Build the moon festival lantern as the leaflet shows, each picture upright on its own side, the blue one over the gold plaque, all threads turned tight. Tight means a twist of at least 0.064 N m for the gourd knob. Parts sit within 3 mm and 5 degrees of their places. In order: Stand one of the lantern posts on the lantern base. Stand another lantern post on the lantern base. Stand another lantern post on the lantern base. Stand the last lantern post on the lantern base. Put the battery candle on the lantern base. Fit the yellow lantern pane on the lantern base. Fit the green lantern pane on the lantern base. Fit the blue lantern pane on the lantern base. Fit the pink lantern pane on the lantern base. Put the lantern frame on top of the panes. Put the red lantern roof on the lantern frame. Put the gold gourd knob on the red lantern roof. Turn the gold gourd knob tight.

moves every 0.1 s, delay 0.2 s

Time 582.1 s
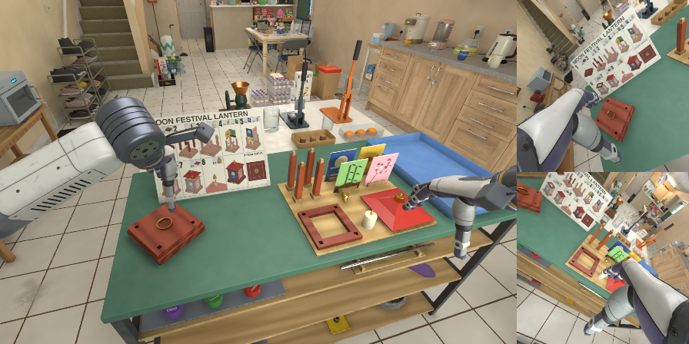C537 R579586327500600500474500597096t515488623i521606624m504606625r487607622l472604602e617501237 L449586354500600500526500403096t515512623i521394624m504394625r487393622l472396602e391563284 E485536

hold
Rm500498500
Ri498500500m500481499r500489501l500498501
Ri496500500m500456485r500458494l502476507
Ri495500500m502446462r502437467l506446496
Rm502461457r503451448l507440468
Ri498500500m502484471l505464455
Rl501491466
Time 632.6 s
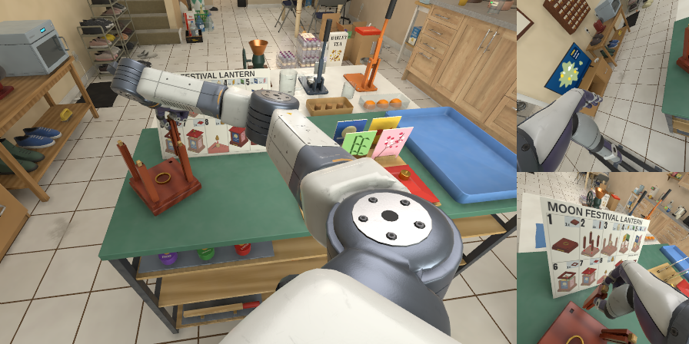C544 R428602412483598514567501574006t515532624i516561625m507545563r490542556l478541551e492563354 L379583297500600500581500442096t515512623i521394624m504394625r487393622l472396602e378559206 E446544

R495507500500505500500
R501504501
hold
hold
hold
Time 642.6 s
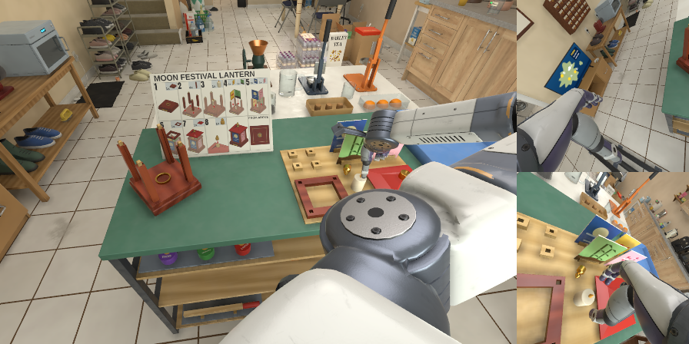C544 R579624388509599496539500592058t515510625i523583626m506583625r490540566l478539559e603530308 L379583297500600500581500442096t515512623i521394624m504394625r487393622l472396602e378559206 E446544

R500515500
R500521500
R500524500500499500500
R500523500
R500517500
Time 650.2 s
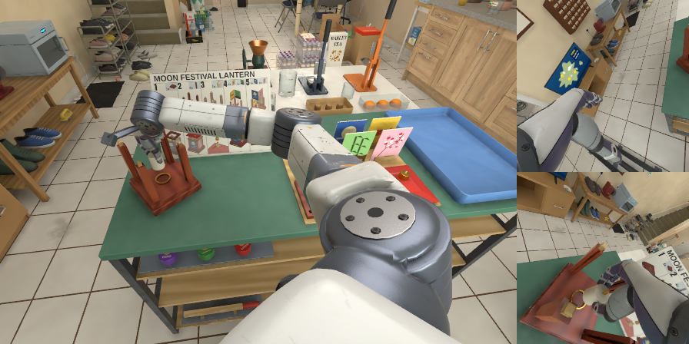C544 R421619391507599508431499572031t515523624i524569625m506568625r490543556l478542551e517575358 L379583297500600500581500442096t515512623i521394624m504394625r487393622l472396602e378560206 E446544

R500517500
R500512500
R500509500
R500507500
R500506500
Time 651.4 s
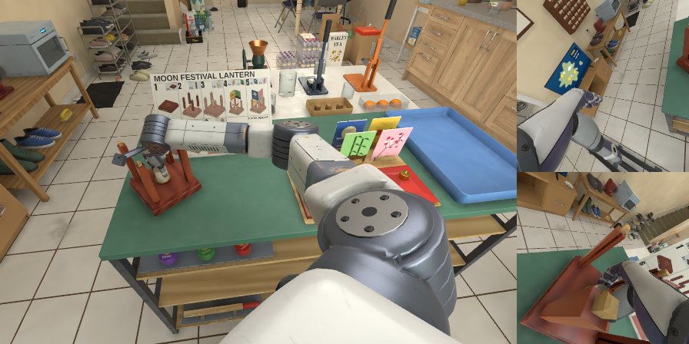C544 R421630391507599508431499572031t515523624i524570625m506568625r490543556l478542551e517579356 L379583297500600500581500442096t515512623i521394624m504394625r487393622l472396602e378560206 E446544

Rt500495500i500505500m500505500
Rt500492500i500509500m500510500r500499502l501498502
Rt500495500i500506500m500507500r500498506l500499503
Rt500498500r500499504l501498505
R500498500l500499503
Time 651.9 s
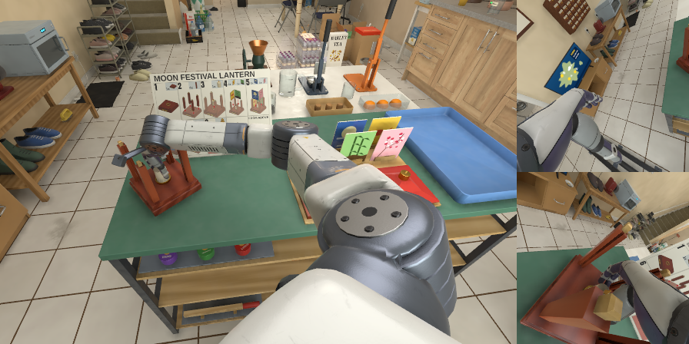C544 R421631391507599508431499572048t515515624i524578625m506578625r490541559l478541553e517579356 L379583297500600500581500442096t515512623i521394624m504394625r487393622l472396602e378560206 E446544

R500493500r500500502l501498503
R500485500l501499503e500490504
R500472500r500500502
R500459500r500500502l500500502
R500453500r500500502
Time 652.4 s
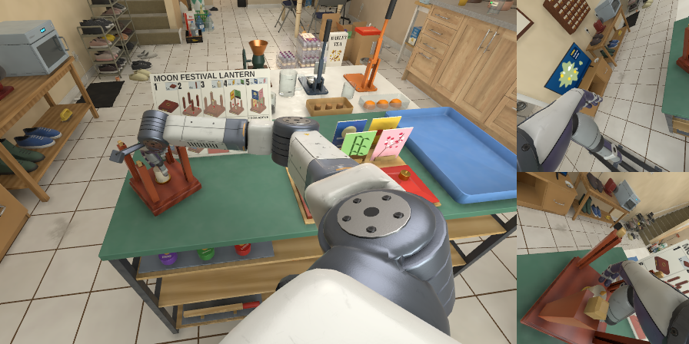C544 R421622391507599508431499572049t515515624i524579625m506578625r490541563l479539558e517576357 L379583297500600500581500442096t515512623i521394624m504394625r487393622l472396602e378560206 E446544

R500450500r500500502
R500451500
R500451500r500499501
R500452500
R500455500e493479503
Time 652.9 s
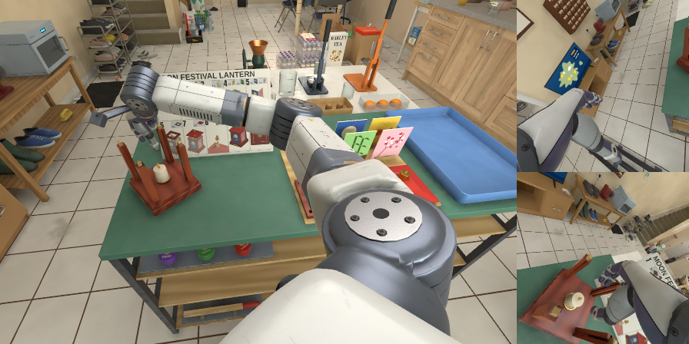C544 R421598391507599509431499572049t515515624i524579625m506578625r490541566l479539559e516567360 L379583297500600500581500442096t515512623i521394624m504394625r487393622l472396602e378560206 E446544

R500467500
R500479500
R500491500
R500498501
hold
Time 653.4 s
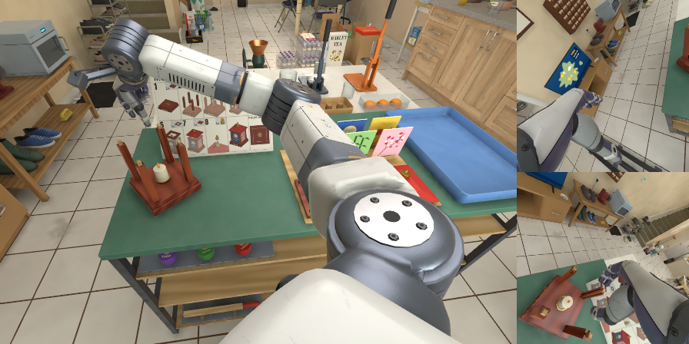C544 R421582391507599508431499572049t515515624i524579625m506578625r490540566l479539559e513560361 L379583297500600500581500442096t515512623i521394624m504394625r487393622l472396602e378559206 E446544

hold
hold
R502500503
R508499510501501500500
R517497521502502499500e514495502
R526495532504502498500e521489503
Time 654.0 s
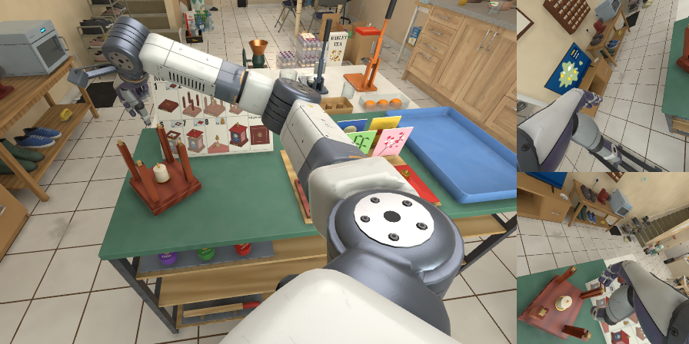C544 R422582393507599509431499573049t515515624i524579625m506578625r490540566l479539559e514560361 L379583297500600500581500442096t515512623i521394624m504394625r487393622l472396602e378559206 E446544

R537493543505503498500e528488503
R548493550505504498500e534488502
R560491556506505497500e539485501
R573490561507506497500e546485498
R587490562507507497500e551487495
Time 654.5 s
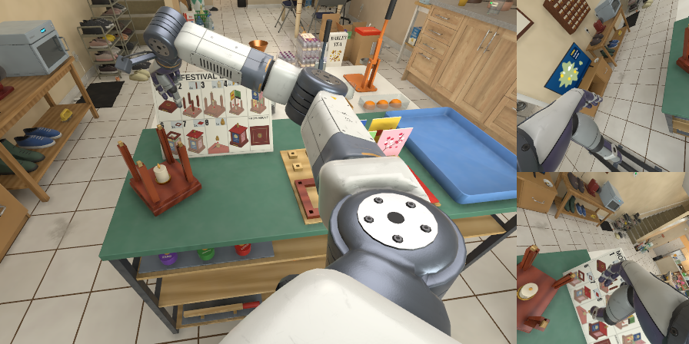C544 R445579417512598517436495576049t515515624i524579625m506579625r490540566l479539559e530553362 L379583297500600500581500442096t515512623i521394624m504394625r487393622l472396602e378560206 E446544

R600491561506508498500e554488490 Le500498501
R611493555506509498500e555491485
R621497547506510498500e556496481
R626502537506511498500e554500477
R629509526505511498500
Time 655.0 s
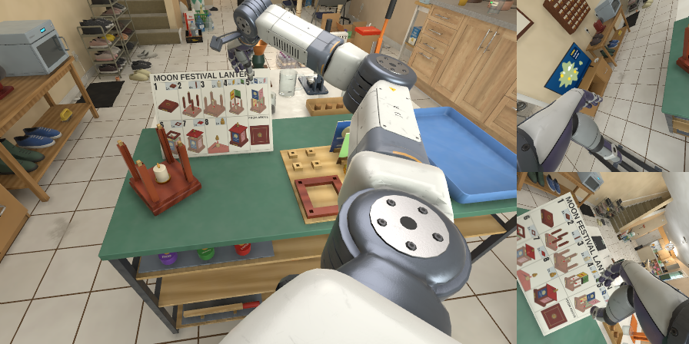C544 R500575448520595525448488585049t515515624i524579625m506579625r490540566l479539559e558548356 L379583297500600500581500442096t515512623i521394624m504394625r487393622l472396602e378559206 E446544

R630515515504511498500
R626521504503511498500e545510469 Le501500500
R617526494503511498500e538514469
R606531485502510499500e534517469
R592531480501509499500e528516470
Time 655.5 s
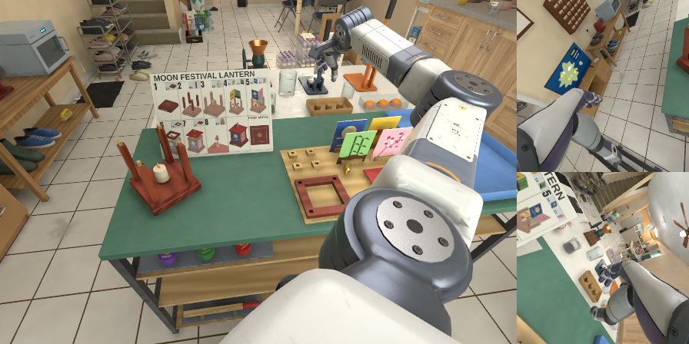C544 R574585453529592526467484593049t515515624i524579625m506579625r490540566l479539559e583552340 L379583297500600500581500442096t515512623i521394624m504394625r487393622l472396602e378559206 E446544

R577530478500508499500e521516475
R562528479500507499500e516513479
R546523482500505499500e512510483
R530516486500504499500e508508489
R516508492
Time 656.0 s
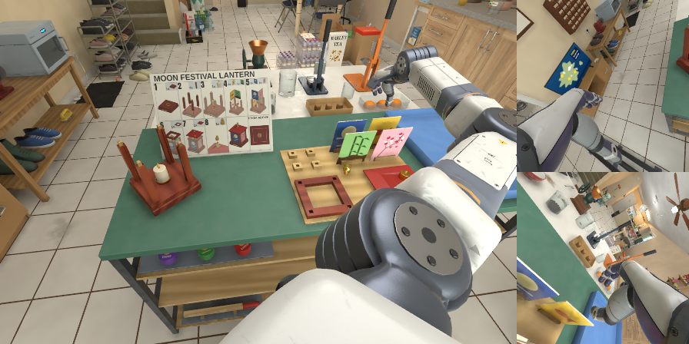C544 R607599443533591523478484596049t515515624i524579625m506579625r490540566l479539559e594560327 L379583297500600500581500442096t515512623i521394624m504394625r487393622l472396602e378559206 E446544

hold
hold
hold
R500500500
Rt500508500i500492500m500492500
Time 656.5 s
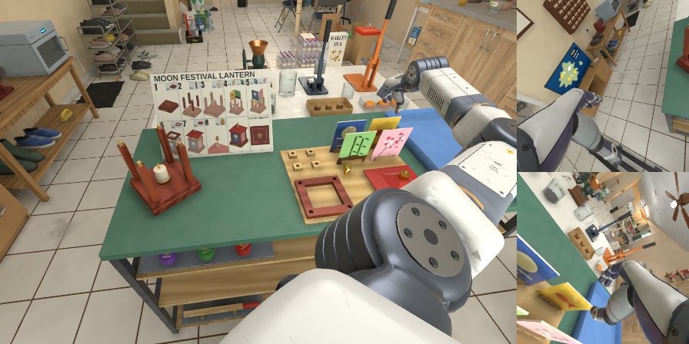C544 R611602441534591522480484597049t515515624i524579625m506579625r490540566l479539559e595561325 L379583297500600500581500442096t515512623i521394624m504394625r487393622l472396602e378559206 E446544

R501502500t500503500i500498500m500499500
R500504501t500501500i500499500m500499500
R500507501t500504500i500495500m500495500
R500510500t500504500i500495500m500495500
R500511500t500505500i500495500m500495500
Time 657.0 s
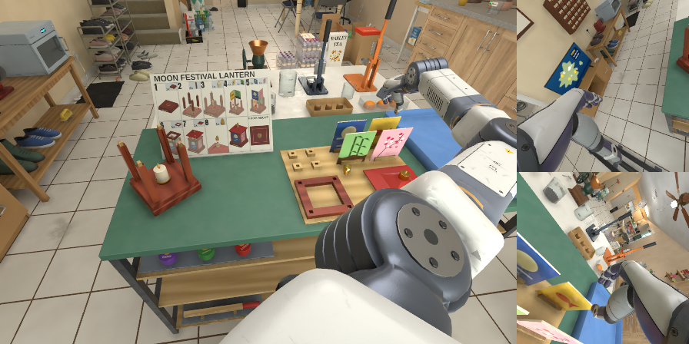C544 R611603441534591522480484597040t515519624i524574625m506574625r490540566l479539559e595561326 L379583297500600500581500442096t515512623i521394624m504394625r487393622l472396602e378559206 E446544

R500510500t500504500i500496500m500496500
R499508500t500505499i499497499m500497499
R500504500t500501500i500498500m500499500
Rt500504499i500498499m500498499
Rt500499500i500500501m500500501
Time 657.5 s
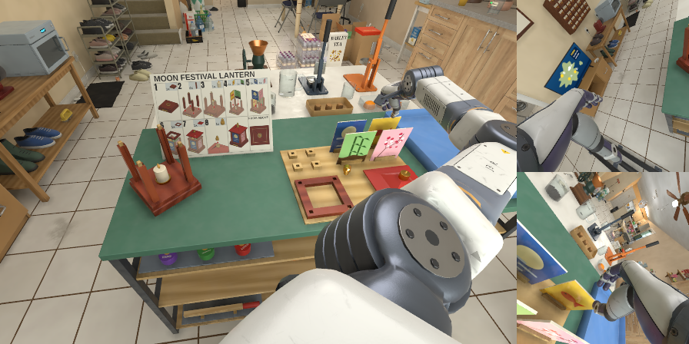C544 R611608441534591522480484597025t515527624i524566625m506567625r490540566l479539559e595562326 L379583297500600500581500442096t515512623i521394624m504394625r487393622l472396602e378559206 E446544

Rt500504500i500499500m500498500
Rt500499500i500501500m500501500
Rt500499500
Rm500501500
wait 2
R500505500
R500512500
R500520500
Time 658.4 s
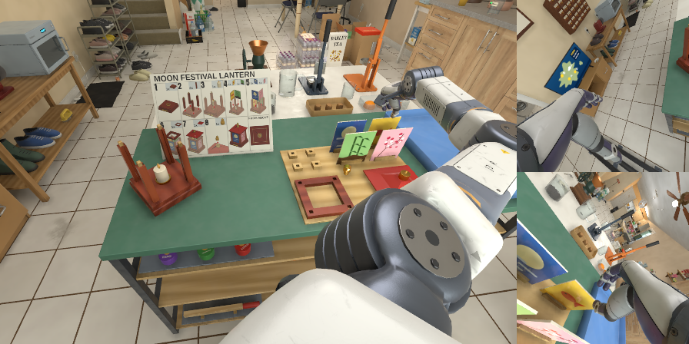C544 R611608441534591522480484597026t515526624i524567625m506568625r490540566l479539559e595562326 L379583297500600500581500442096t515512623i521394624m504394625r487393622l472396602e378559206 E446544

R500524500
R499521500
R499514500
R500507500
hold
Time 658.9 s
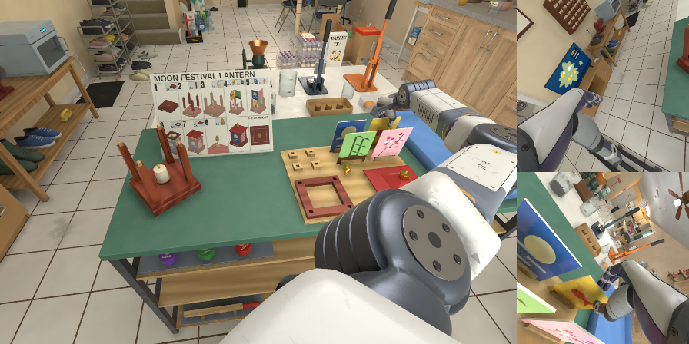C544 R611618441534591522480484597026t515526624i524567625m506568625r490540566l479539559e594564326 L379583297500600500581500442096t515512623i521394624m504394625r487393622l472396602e378559206 E446544

hold
Rt500504500i500496500m500496500
hold
Ri500496500m500495500
Rt500503500i500496500m500495500
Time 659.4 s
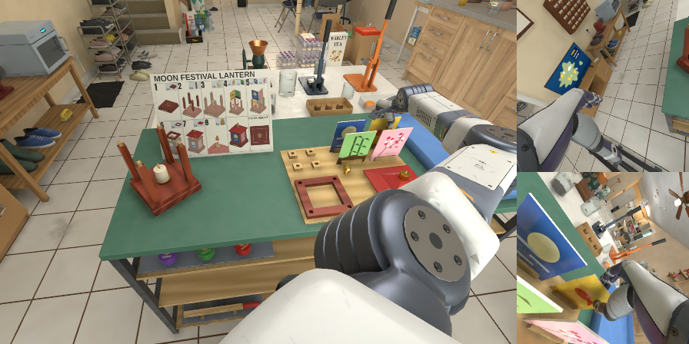C544 R611619441534591522480484597021t515529624i524564625m506565625r490540566l479539559e594564327 L379583297500600500581500442096t515512623i521394624m504394625r487393622l472396602e378559206 E446544

Ri500496500m500495500
Rt500503500i500496500m500495500
Rt500503500i500496500m500495500
Rt500503500i500496500m500495500
Rt500503500i500496500m500495500
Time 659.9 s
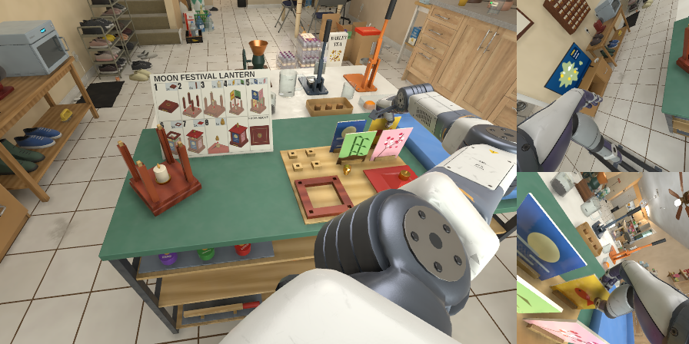C544 R611619441534591522480484597010t515533624i524559625m506557625r490540566l479539559e594564327 L379583297500600500581500442096t515512623i521394624m504394625r487393622l472396602e378559206 E446544

Rt500503500i500496500m500495500
Rt500503500i500495500
Rt500502500i500495500m500499500
Rt500504499i499499499m500498498
Rt501508497i499498498m499495497r500500497l500501498
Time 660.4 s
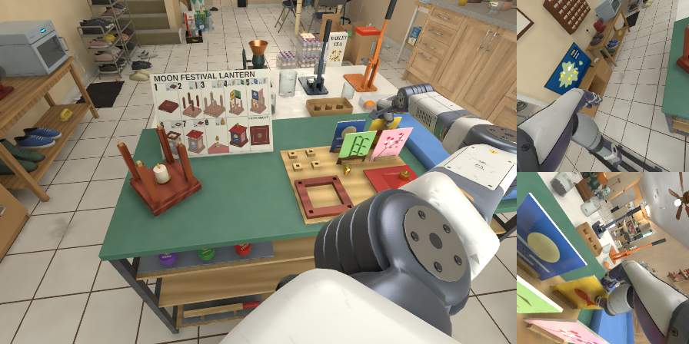C544 R611619441534591522480484597001t515536624i524552626m506552626r490540566l479539559e594564327 L379583297500600500581500442096t515512623i521394624m504394625r487393622l472396602e378559206 E446544

R500499500t501512496i499497498m499494497l501500497
R500496500r500500497l501501497
R500492499i499496499m500493497r500500497l501501498
R500485499r500500497l501501498
R500480499r500500497l500500498
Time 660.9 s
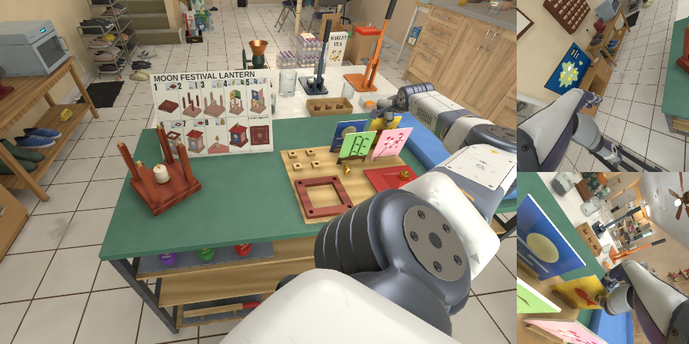C544 R611618441534591522480484597000t515538624i524552625m506551625r490540562l479540556e594564326 L379583297500600500581500442096t515512623i521394624m504394625r487393622l472396602e378559206 E446544

R500483499i499496498r500500497l500500498
R500489499
R500495500t500511496r500501498l500501498
hold
hold
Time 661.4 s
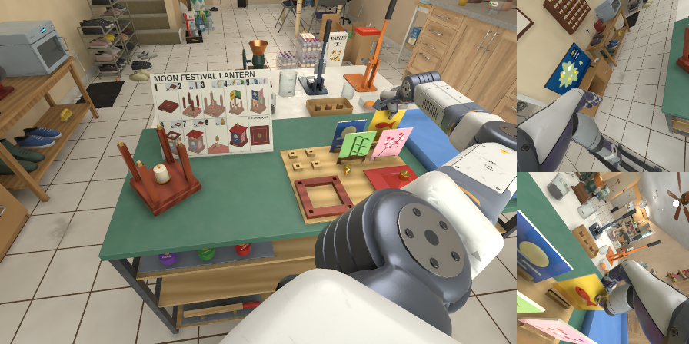C544 R611611440534591522480484597000t516538624i524552625m507551625r490540558l479540553e595562325 L379583297500600500581500442096t515512623i521394624m504394625r487393622l472396602e378559206 E446544

R500492500r500501499l500501499
R500482500
R500469500
R499457499r499501499e501495502
R497450499
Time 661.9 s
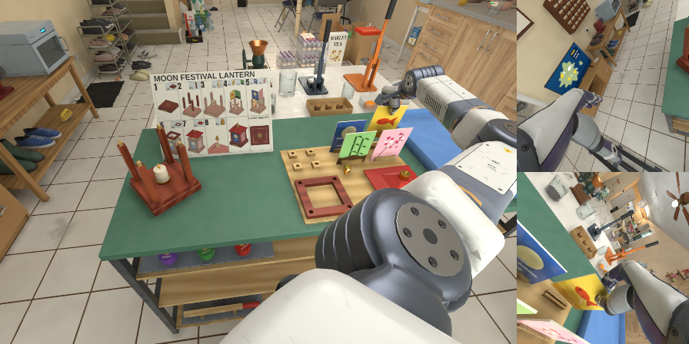C544 R611603440534591522480484597000t516538624i524552625m507551625r490542557l478542551e595560325 L379583297500600500581500442096t515512623i521394624m504394625r487393622l472396602e378559206 E446544

R493448497499499500500
R483450494499498499500
R474453492500497499500
R468457489500497500500
R463459488499496500500
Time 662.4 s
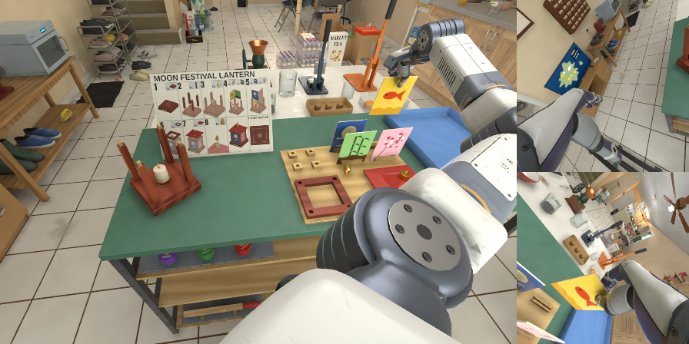C544 R605577438534591523477484596000t516538624i524552625m507551625r490542556l478542551e596556325 L379583297500600500581500442096t515512623i521394624m504394625r487393622l472396602e378559206 E446544

R459464486499496500500
R456470486499495500500e497499504
R453481484499495500500
R451491484499495500500
R450497483499494500500
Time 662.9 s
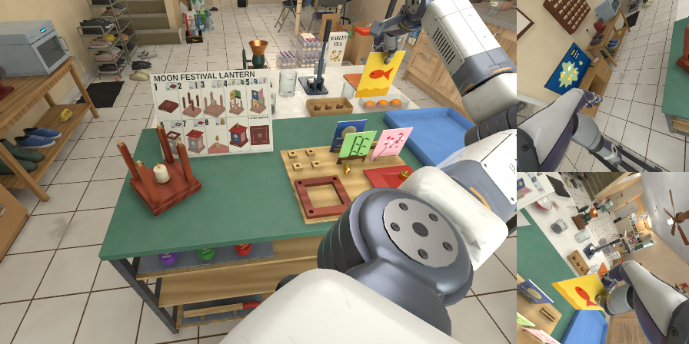C544 R579559430532591525469485594000t516538624i524552625m507551625r490542556l478542551e596554326 L379583297500600500581500442096t515512623i521394624m504394625r487393622l472396602e378559206 E446544

R449499483499494500500
R449500483499494501500
R448500483499494501500e494501508
R449501483499494500500
R448500483499494500500
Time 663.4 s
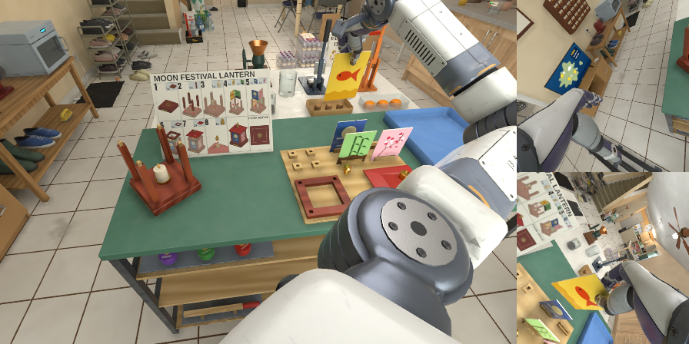C544 R552558421529592528459486590000t516538624i524552625m507551625r490542556l478542551e594553327 L379583297500600500581500442096t515512623i521394624m504394625r487393622l472396602e378559206 E446544

R449500483499495500500
R449500482499495500500
R450500482499494500500
R449500482499494500500i499497499r500501499
R449500483499494500500
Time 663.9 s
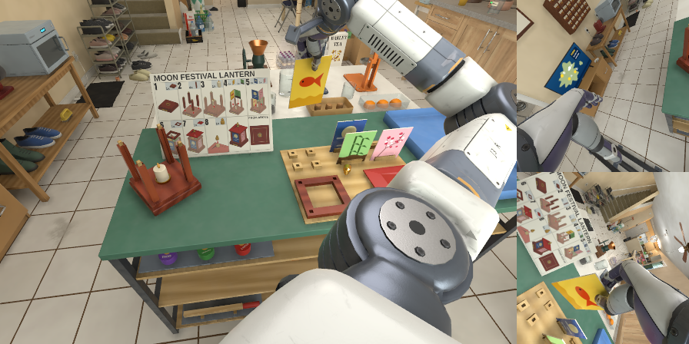C544 R527558412527592529450487586000t516538624i524552625m507551625r490542556l478542551e588550335 L379583297500600500581500442096t515512623i521394624m504394625r487393622l472396602e378559206 E446544

R449500483499494500500
R448500483499495500500
R449500483499495500500
R449499483499494500500
R449499483499494500500
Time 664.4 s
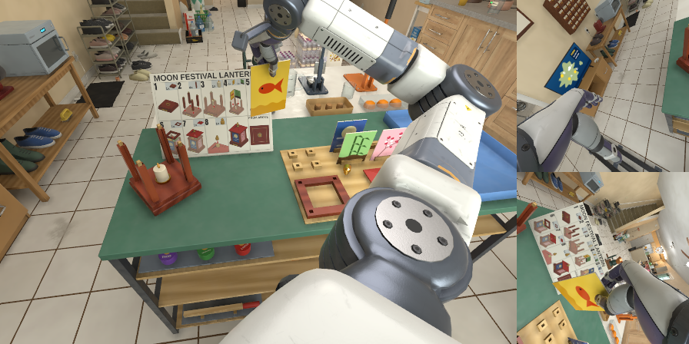C544 R499558403524592530442489581000t516538624i523553625m507551625r490543556l478542551e575548346 L379583297500600500581500442096t515512623i521394624m504394625r487393622l472396602e378559206 E446544

R449500483500494500500e464494518
R450500483500494500500e463493517
R450499482500495500500e460493516
R449500482499495500500e457495515
R448500483499494500500t499510497e458493512
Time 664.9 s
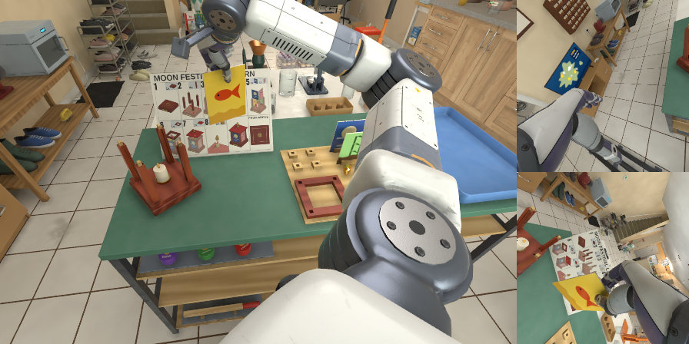C544 R472558394522592532434490574000t516538624i523553625m507551625r490543556l478542551e555545357 L379583297500600500581500442096t515512623i521394624m504394625r487393622l472396602e378559206 E446544

R449501483499494500500
R450502483500494500500
R450506483500494500500
R453513484500495500500
R458519485500496500500
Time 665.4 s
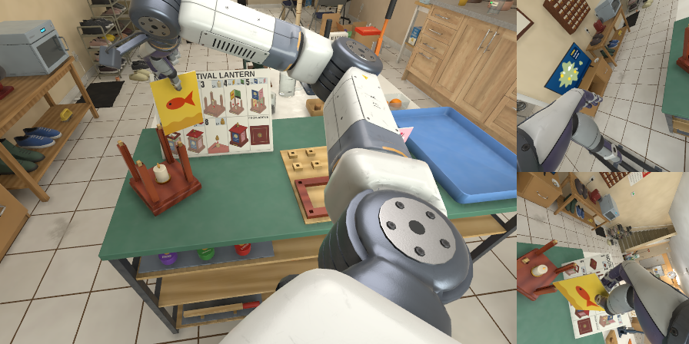C544 R444559385519592533426491567000t516538624i523553625m507551625r490543556l478542551e532543362 L379583297500600500581500442096t515512623i521394624m504394625r487393622l472396602e378559206 E446544

R471522490500497500500
R484521495500498500500
R495516498
R499510499
R500504500
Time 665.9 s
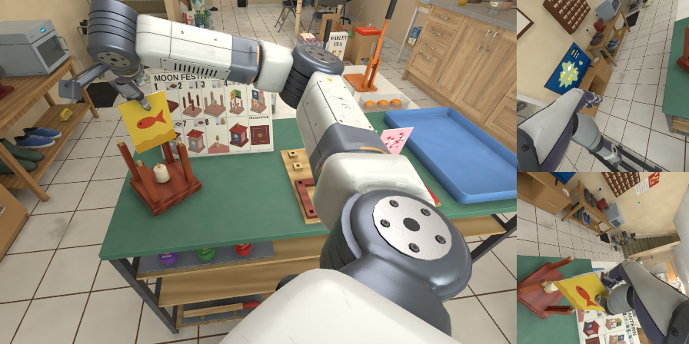C544 R431570380518592534423492563000t516538624i523553625m507551625r490543556l478542551e521546362 L379583297500600500581500442096t515512623i521394624m504394625r487393622l472396602e378559206 E446544

hold
hold
hold
R501500500
hold
hold
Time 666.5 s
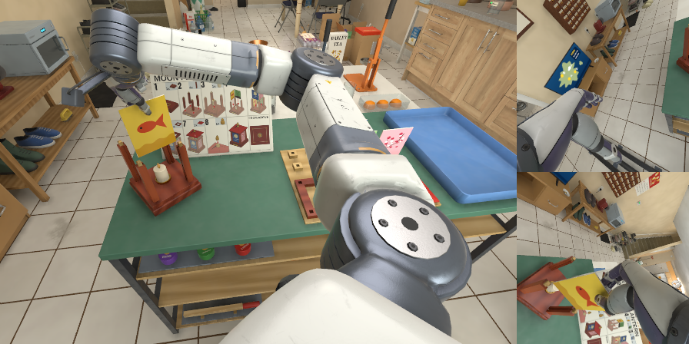C544 R431571380517592534423491563000t516538624i523553625m507551625r490543556l478542551e521547362 L379583297500600500581500442096t515512623i521394624m504394625r487393622l472396602e378559206 E446544

hold
R500502499499498499500
R500503499499496498500
R501505500
R501507500
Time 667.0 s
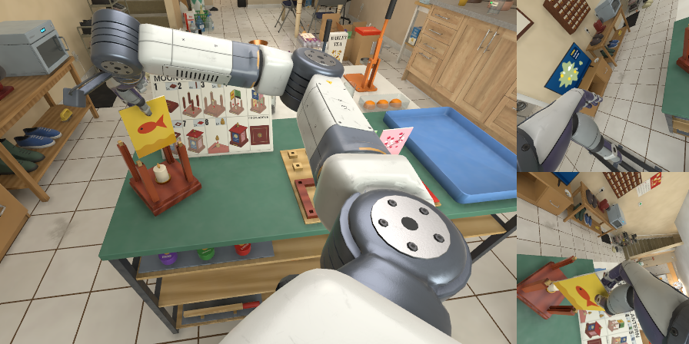C544 R431572380518592534421493561000t516538624i523553625m507551625r490543556l478542551e522547362 L379583297500600500581500442096t515512623i521394624m504394625r487393622l472396602e378559206 E446544

R500508500
R499506500t498511496m499493496
R500503500
hold
hold
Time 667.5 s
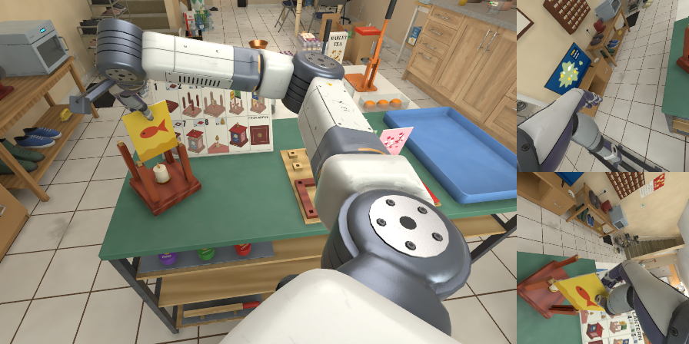C544 R431575380518592534420493560000t515538624i523553625m507550625r490543556l478542551e522548362 L379583297500600500581500442096t515512623i521394624m504394625r487393622l472396602e378559206 E446544

R500500500
hold
hold
R500500500499499500500
R500500500498499500500e502497500
R500500501e502496500
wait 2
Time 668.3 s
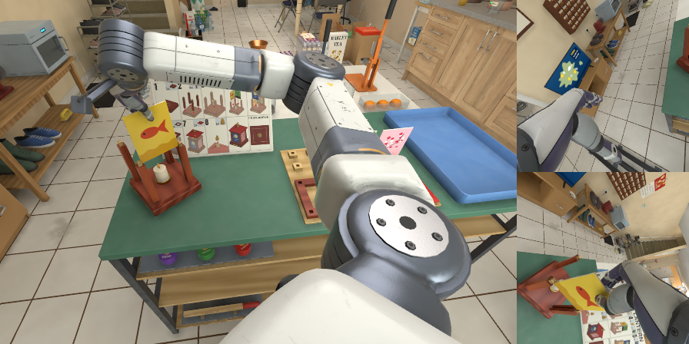C544 R431575380517593532420494560000t515538624i523553625m507550625r490543556l478542551e523547362 L379583297500600500581500442096t515512623i521394624m504394625r487393622l472396602e378559206 E446544

hold
hold
R500499500500501500500
hold
hold
hold
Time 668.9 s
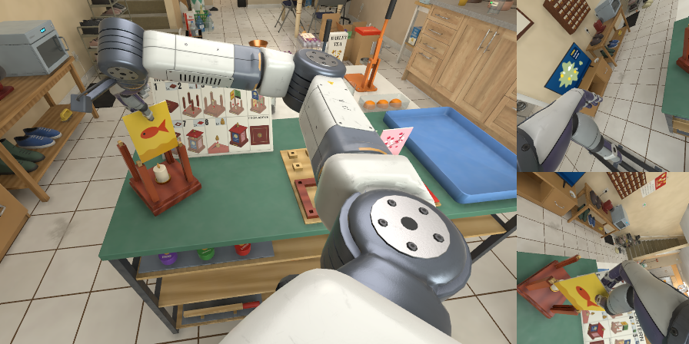C544 R431575380518593532420494560000t515538624i523553625m507550625r490543556l478542551e522547362 L379583297500600500581500442096t515512623i521394624m504394625r487393622l472396602e378559206 E446544

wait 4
R500501500501500501500
hold
R500501500
R499501500
hold
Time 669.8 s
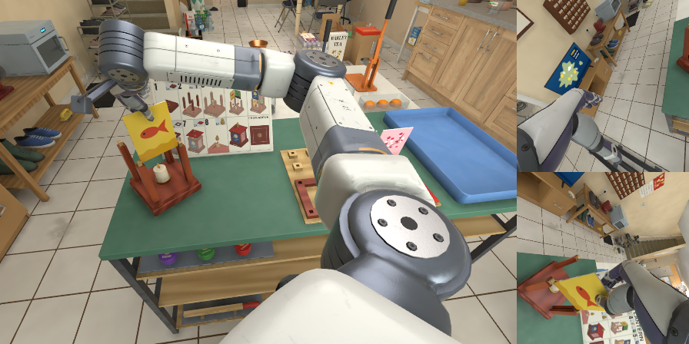C544 R431575380517593533421493560000t515538624i523553625m507550625r490543556l478542551e523547362 L379583297500600500581500442096t515512623i521394624m504394625r487393622l472396602e378559206 E446544

R500503500
R500504500
R500504500
R500504500
R500504500
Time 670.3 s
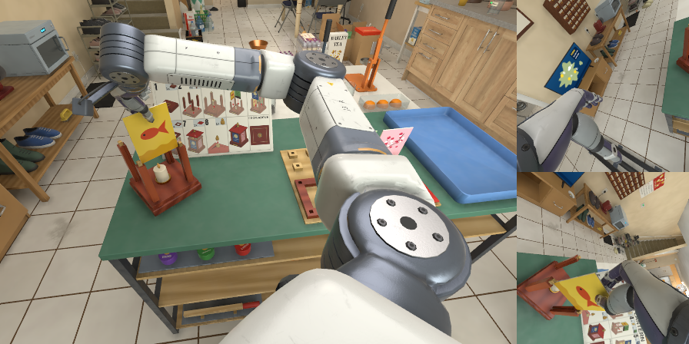C544 R430576380517593533421493560000t515538624i523553625m507550625r490543556l478542551e523548362 L379583297500600500581500442096t515512623i521394624m504394625r487393622l472396602e378559206 E446544

hold
hold
R500499500
R500495500
R500495500
hold
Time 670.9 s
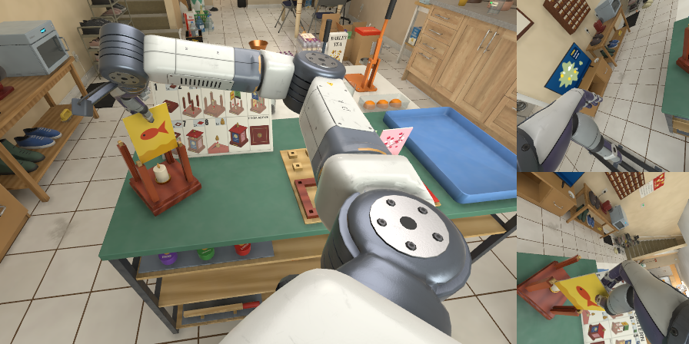C544 R430576380517593533421493560000t515538624i523553625m507550625r490543556l478542551e523548362 L379583297500600500581500442096t515512623i521394624m504394625r487393622l472396602e378559206 E446544

hold
Rt500511496m499494497
hold
hold
hold
